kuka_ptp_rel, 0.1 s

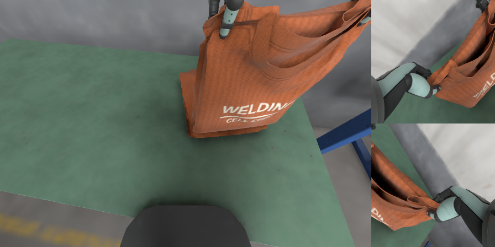R joints 142 99 -87 118 135 -99 71, 440 -269 374, 0 0 -100, 99 17 1, 2, tips 11 35 103, 17 49 105, 4 50 105. L joints 137 37 -65 101 139 -130 141, 404 -52 373, 0 0 -100, -100 -2 0, 0, tips 16 -35 103, 20 -49 105, 3 -48 104. Torso joints 170. Base. Head 0 45. Camera 186 -2 471, 53 0 -85, 0 -100 0

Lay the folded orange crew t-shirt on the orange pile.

R: PTP_REL {A1 -0.62, A2 -0.01, A3 -0.12, A4 0.32, A5 -0.85, A6 0.90, A7 -0.21}
R: GRIP(0.0)
L: PTP_REL {A1 -0.60, A2 0.12, A3 -0.23, A4 0.62, A5 -0.85, A6 0.60, A7 0.52}
L: GRIP(0.0)
